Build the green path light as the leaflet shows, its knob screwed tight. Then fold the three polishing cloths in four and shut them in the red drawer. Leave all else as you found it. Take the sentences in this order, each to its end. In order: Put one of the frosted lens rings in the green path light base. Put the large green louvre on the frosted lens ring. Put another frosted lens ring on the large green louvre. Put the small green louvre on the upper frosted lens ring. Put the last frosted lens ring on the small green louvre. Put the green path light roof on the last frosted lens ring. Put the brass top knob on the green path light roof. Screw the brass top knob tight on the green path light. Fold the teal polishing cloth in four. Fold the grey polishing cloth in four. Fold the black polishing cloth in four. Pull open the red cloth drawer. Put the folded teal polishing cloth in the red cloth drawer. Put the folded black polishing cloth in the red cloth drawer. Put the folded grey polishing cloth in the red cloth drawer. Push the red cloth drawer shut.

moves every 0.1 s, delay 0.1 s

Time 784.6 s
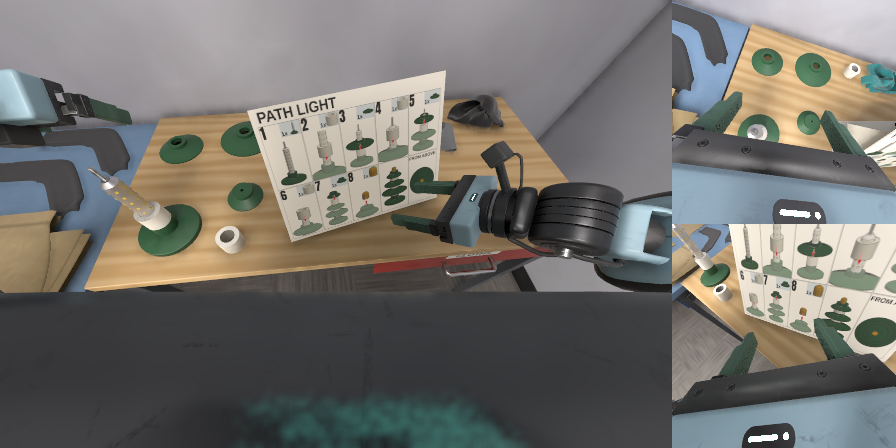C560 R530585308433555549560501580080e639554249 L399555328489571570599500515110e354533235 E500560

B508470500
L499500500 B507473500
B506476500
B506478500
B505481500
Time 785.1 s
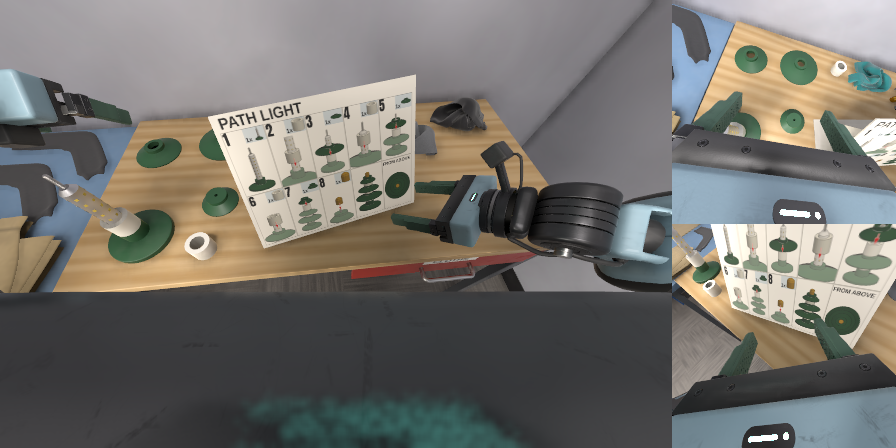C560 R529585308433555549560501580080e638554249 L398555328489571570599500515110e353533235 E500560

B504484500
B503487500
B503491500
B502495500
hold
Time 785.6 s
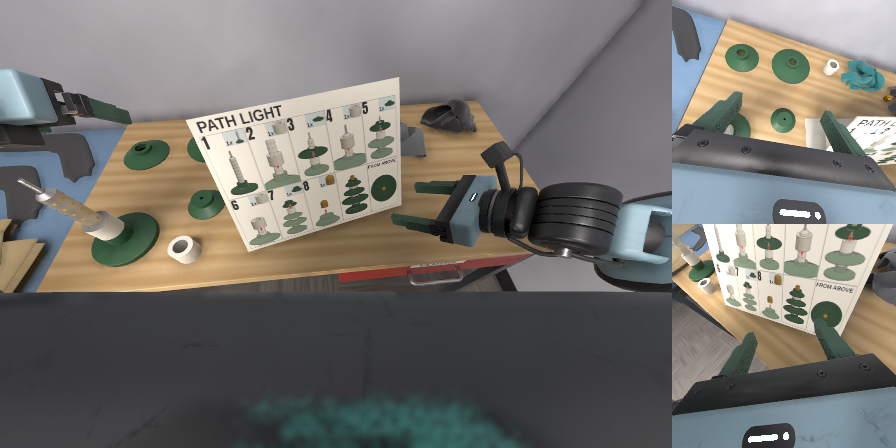C560 R529585308433555549560501580080e637554249 L398555328489570570599500515110e352533235 E500560

hold
hold
hold
hold
E501499
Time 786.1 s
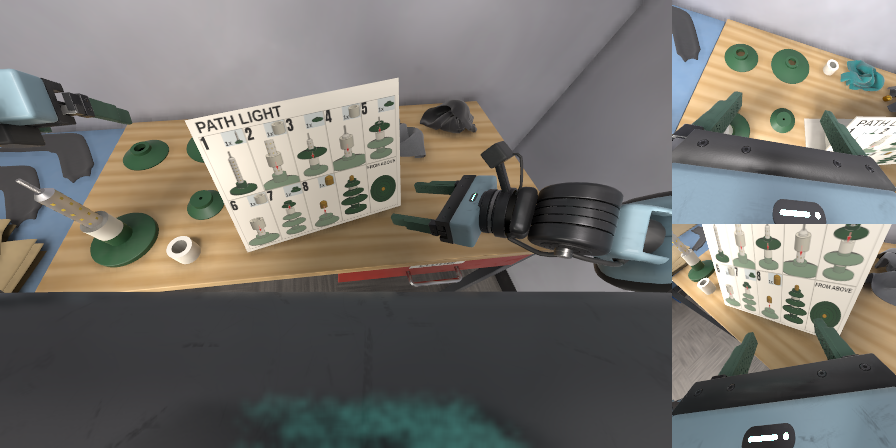C560 R530585308433555550560501580080e637554249 L398555328489571570599500515110e352533235 E500560

E516488
E544467
E578442
E606422
E620412
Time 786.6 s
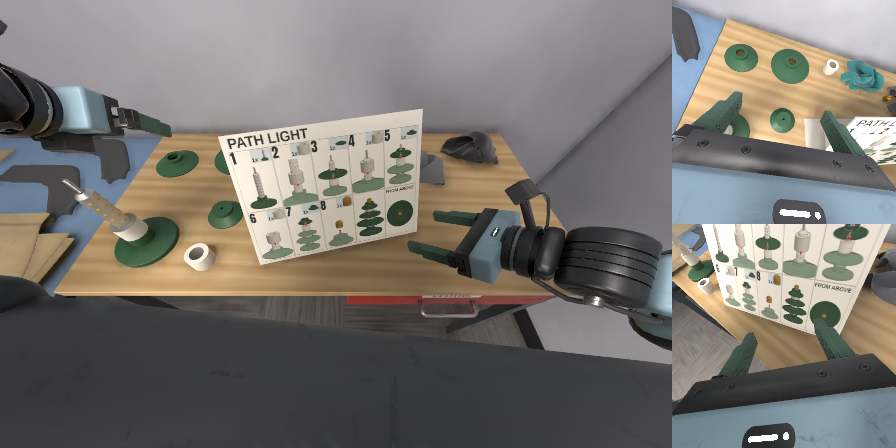C551 R545588297445555562575501566080e638557217 L421558344504571571600500494110e356536262 E512551

E617415
E595430
E560456
hold
hold
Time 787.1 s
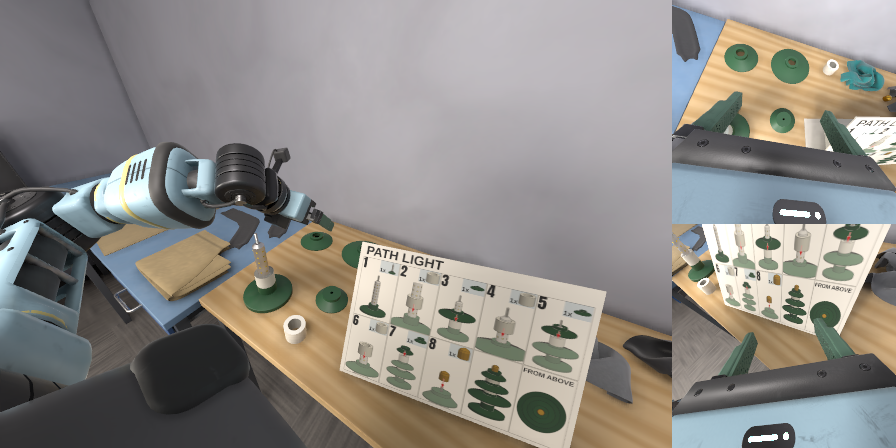C529 R573597260483555582598501520080e613566144 L489567362539571559584500445110e392546324 E542530

hold
hold
hold
hold
L508508511500500500497
L515515523500500500494
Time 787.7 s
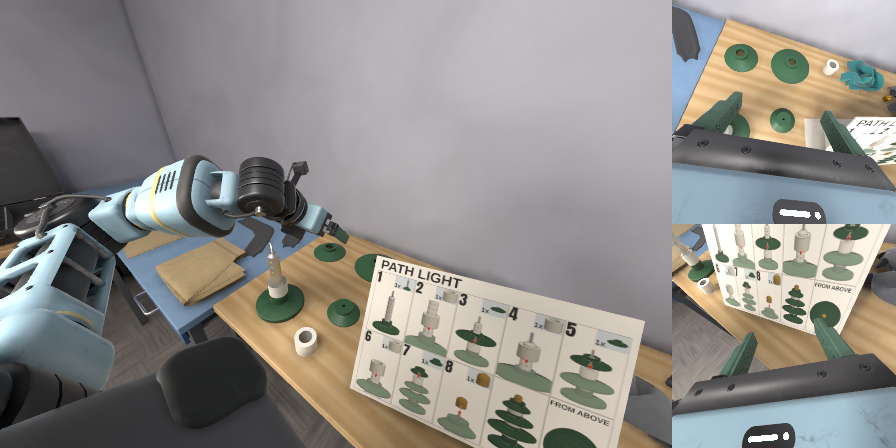C528 R574598258485555582598501517080e611566142 L493569364540570558582500443107e396546327 E543529

L518519527
L519518527500500500497
L518518526
L518517526500500500497
L518518526
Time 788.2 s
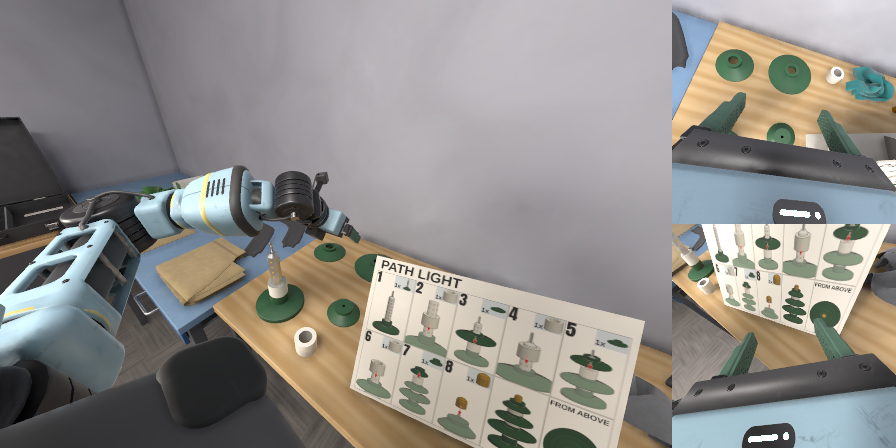C528 R574598258485555582598501517080e611566141 L503579379540571558582500443098e405547333 E543529

L518518527501500500497
L518518526e520500509
L518518526500500500497
L518519523
L519523520500500500496
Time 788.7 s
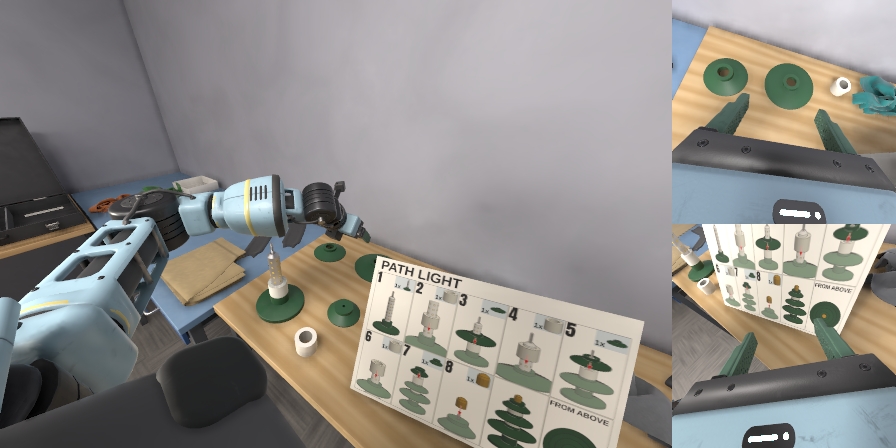C528 R574598258485555582598501517080e611566141 L513590393540571558582500443092e418549339 E543529

L520523519
L520523519501500499497
L519524519
L519524519500500500496
L520523519e528507504
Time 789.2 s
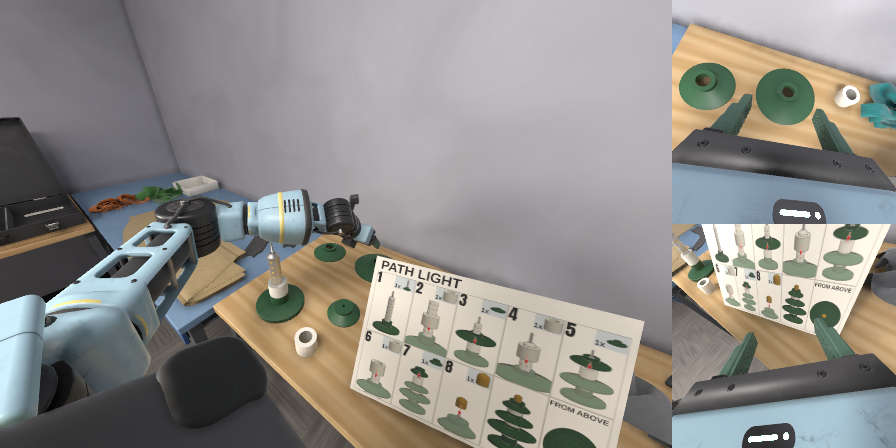C528 R574598258485555582598501517080e611566141 L524603403540571558582500443081e432554342 E543529

L520523519500500500497e530507503
L520523519e532510502
L518522517e529511500
L511514510
hold
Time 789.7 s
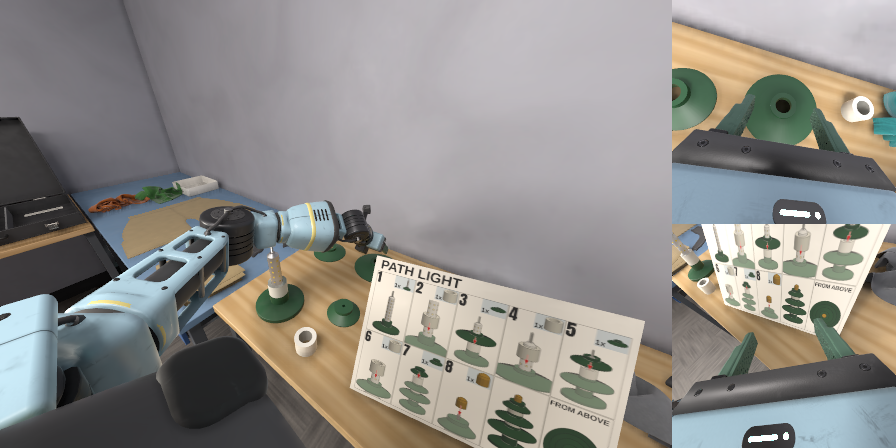C528 R574598258485555582598501517080e611566141 L534614412540571558582500443078e446558342 E543529

L500499500
hold
hold
hold
L504509504500500500497
L508518508500500500493
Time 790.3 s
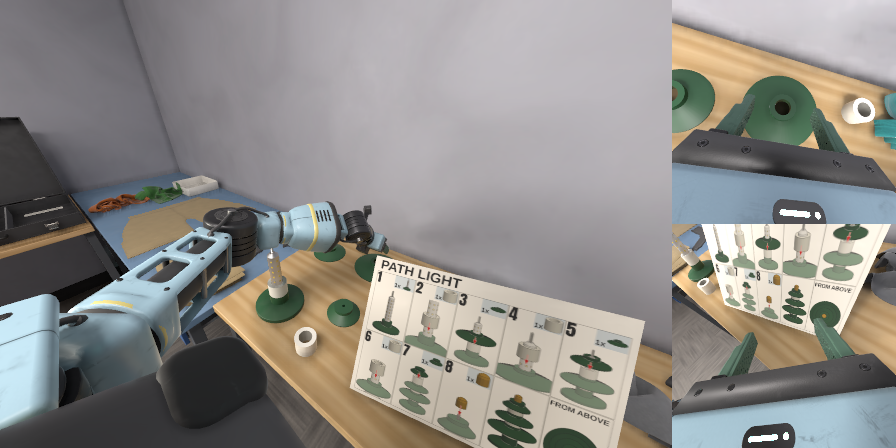C528 R574598258485555582598501517080e611566141 L534615413540571558582500443077e448559342 E543529

L510521510
L509520510500499500497
L509520510
L508519508500500499500
L505511505
